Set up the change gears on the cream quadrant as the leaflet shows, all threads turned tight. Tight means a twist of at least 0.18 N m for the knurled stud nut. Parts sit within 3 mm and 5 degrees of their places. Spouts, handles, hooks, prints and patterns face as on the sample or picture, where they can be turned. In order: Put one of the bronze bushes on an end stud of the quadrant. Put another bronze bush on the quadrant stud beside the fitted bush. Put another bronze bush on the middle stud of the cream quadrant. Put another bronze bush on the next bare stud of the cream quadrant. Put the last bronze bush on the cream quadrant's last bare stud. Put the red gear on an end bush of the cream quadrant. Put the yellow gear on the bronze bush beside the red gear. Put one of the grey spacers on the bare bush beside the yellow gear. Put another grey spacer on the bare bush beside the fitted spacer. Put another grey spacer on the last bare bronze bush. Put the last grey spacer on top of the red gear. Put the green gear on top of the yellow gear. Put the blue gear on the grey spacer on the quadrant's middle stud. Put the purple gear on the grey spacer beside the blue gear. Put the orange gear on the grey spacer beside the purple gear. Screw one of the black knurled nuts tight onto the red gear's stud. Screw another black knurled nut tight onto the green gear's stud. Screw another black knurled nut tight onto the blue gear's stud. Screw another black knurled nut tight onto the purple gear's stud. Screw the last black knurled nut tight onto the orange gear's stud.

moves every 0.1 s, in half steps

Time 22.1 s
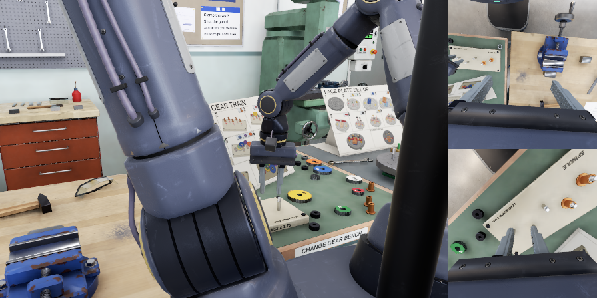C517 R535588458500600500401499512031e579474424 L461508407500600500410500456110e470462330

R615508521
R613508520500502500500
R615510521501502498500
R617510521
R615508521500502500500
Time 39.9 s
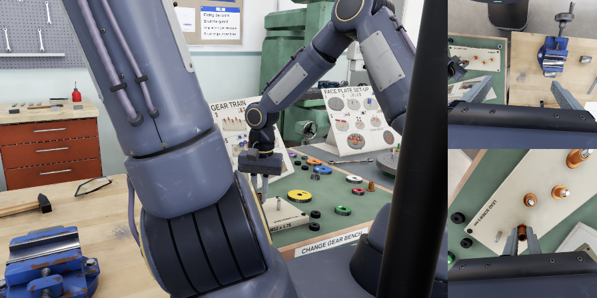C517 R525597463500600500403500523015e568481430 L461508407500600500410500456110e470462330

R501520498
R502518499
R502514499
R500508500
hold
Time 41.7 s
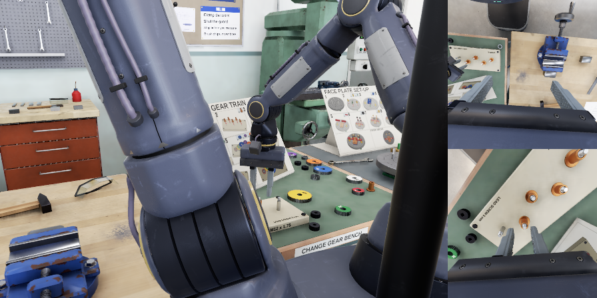C517 R527590464500600500403500523031e571479428 L461508407500600500410500456110e470462330

R568460532500498500500
R590484543e563496506
R597498547500498500500
R601506548
R599508547502498501500
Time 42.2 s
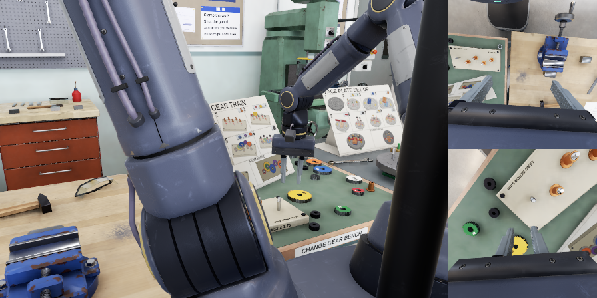C517 R551588475500600500402500522031e586477429 L461508407500600500410500456110e470463330

R599508547500498500500
R601508548500498500500
R599508547500498500500
R601506548
R599506547500498500500
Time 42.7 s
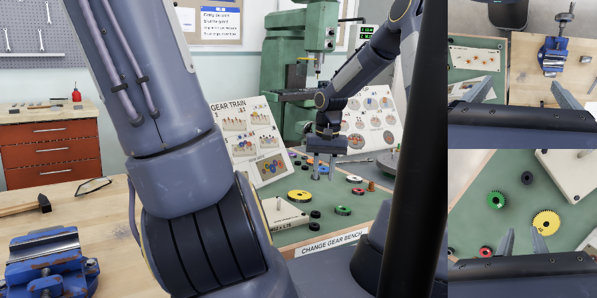C517 R577590489500600500402500520031e597481432 L461508407500600500410500456110e470462330

R597508545
R597508545501498498500
R599508547502498499500
R597506547
R595508546500498500500
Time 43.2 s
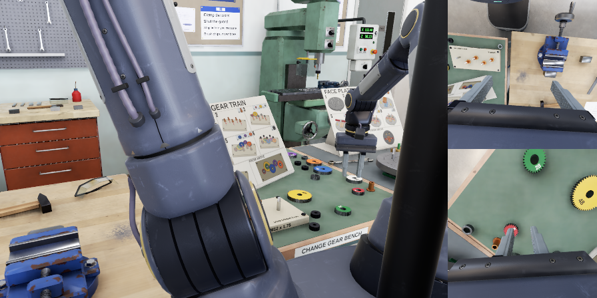C517 R603593501500600500402500518031e606488436 L461508407500600500410500456110e470462330

R595508546
R588510542500498500500
R575512534
R550516523502498499500
R526514512
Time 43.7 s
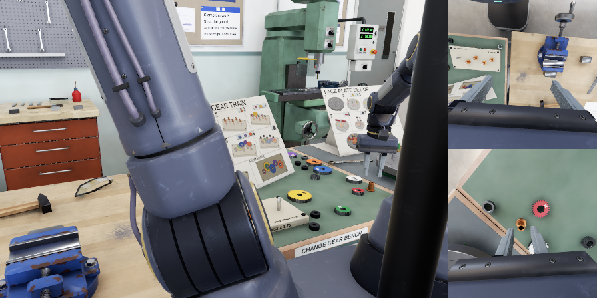C517 R621597510500600500401500517031e614499442 L461508407500600500410500456110e470462330

R510504503
R501498498500500500500
R499498498
hold
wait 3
R497496497
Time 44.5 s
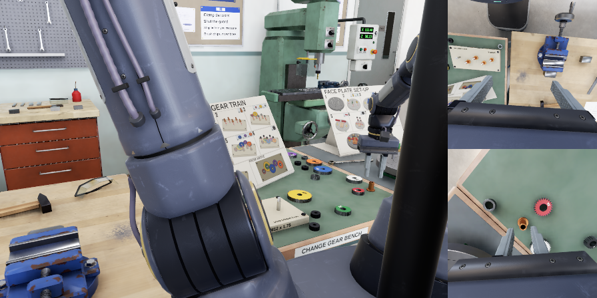C517 R622597511500600500401500517031e614500443 L461508407500600499410500456110e470462330

hold
hold
hold
R499512498
R499526498
R499536496
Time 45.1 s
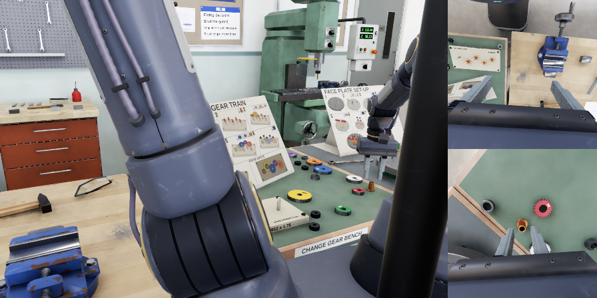C517 R621599511500600500401500517031e614501443 L461508407500600499410500456110e470462330

R501536498500500500488
R501530498
R501522498
hold
hold
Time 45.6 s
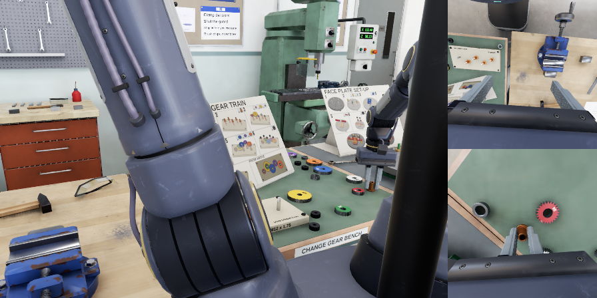C517 R622607511500600500401500517019e614505446 L461508407500600499410500456110e470462330

R499498498
R499498498500500500481
hold
hold
hold
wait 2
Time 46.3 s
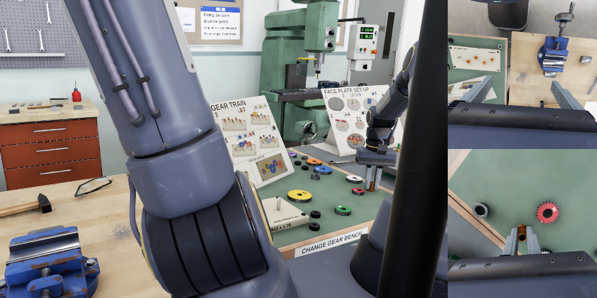C517 R622607511500600499401500517015e614505446 L461508407500600499410500456110e470462330

R497474497
R492452493
R472436482502498499500e495452474
R447438466
R422452454500498500500
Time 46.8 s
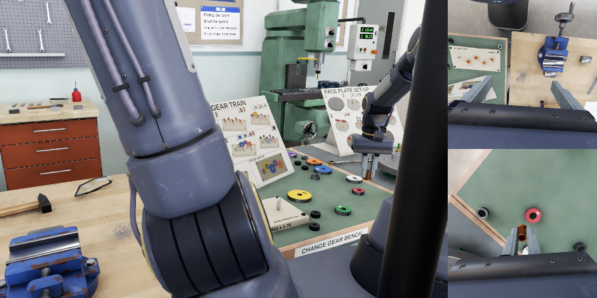C517 R616596507500600501401500516015e613495440 L461508407500600499410500456110e470463330

R408472444
R401484440498498499500
R399486440500498500500
R399488440499498502500
R401488440499498502500
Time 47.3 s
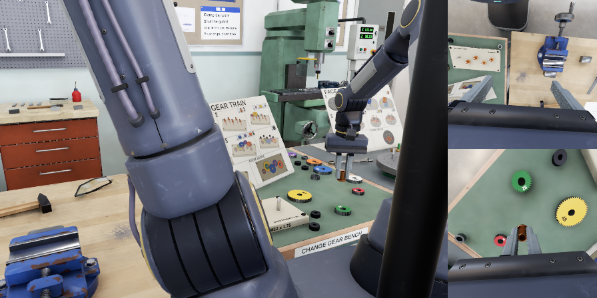C517 R588591491500600500401500514015e604483433 L461508407500600499410500456110e470463331

R403488441
R401488440500498500500
R399488440500496500500
R401488440
R401488440
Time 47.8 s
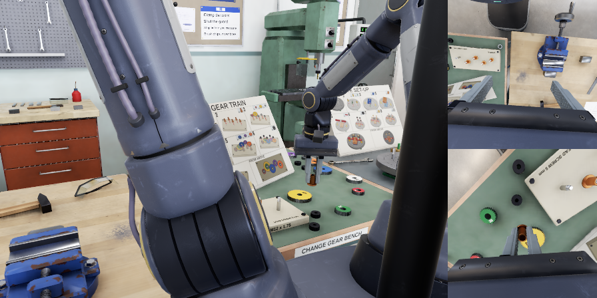C517 R561588476500600501401500512015e594477427 L461508407500600499410500456110e470463331

R403490441
R406494444500498500500
R415500448500496500500e463500500
R436510461e469506508
R461516476498498501500e476508510
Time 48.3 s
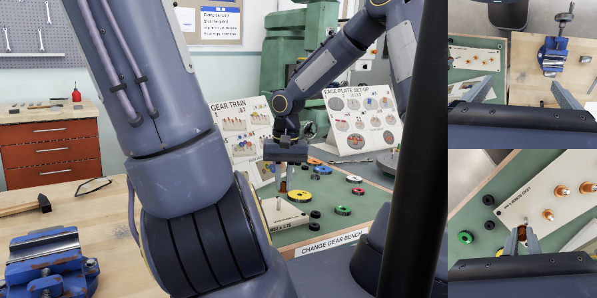C517 R540589463501600500401501510015e583475426 L461508407500600499410500456110e470462331

R482512489
hold
hold
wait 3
R502500501
hold
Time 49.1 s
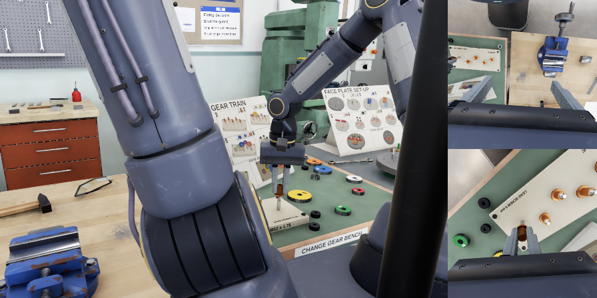C517 R539590463500600500400500510015e581476427 L461508407500600500410500456110e470462330

hold
R502498499
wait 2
R501502498502500501500
R499506498
R499512498
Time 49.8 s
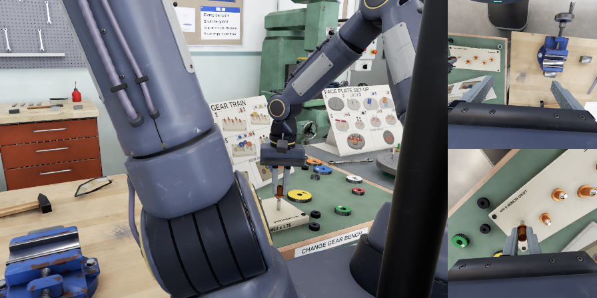C517 R539591463500600500400500510015e581476427 L461508407500600500410500456110e470462330

R501514498
R502516499
R502518499
R501520498
R501522498
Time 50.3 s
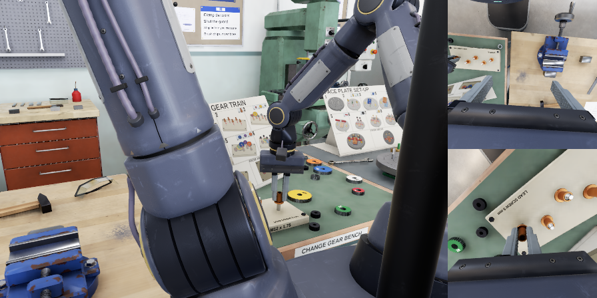C517 R539596463500600500400500510015e579478429 L461508407500600500410500456110e470462330

R501524498
R501520498
R501518498
R502514499
R502508499
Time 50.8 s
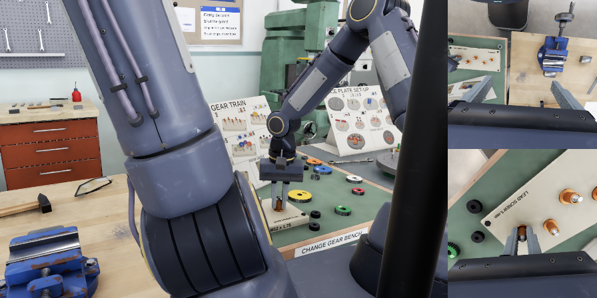C517 R539602463500600500400500510015e577481432 L461508407500600500410500456110e470462330

hold
hold
R501500498500500500510
R501500498500500500509
hold
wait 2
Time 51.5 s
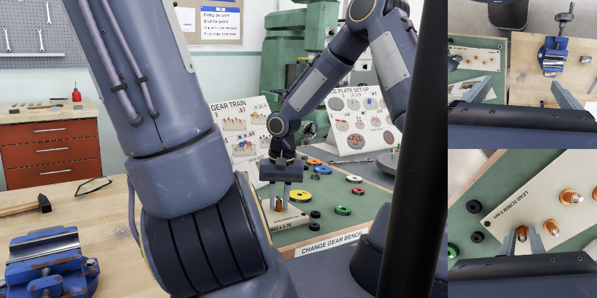C517 R539602463500600500400500510024e576481432 L461508407500600499410500456110e470462330

hold
R502486499
R502466499
R510452503500500500530
R526454512
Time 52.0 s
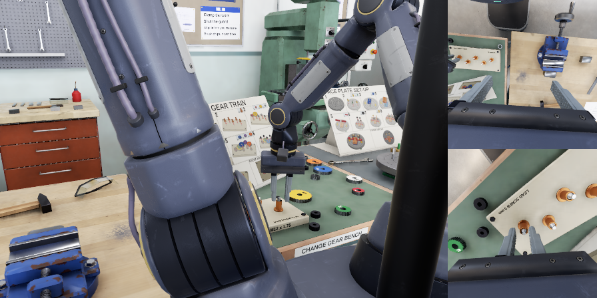C517 R540595463500600500400500510024e579478429 L461508407500600500410500456110e470462330

R550466529500502500500
R578486546
R597498555500504500500
R600504556
R602504559500502500500
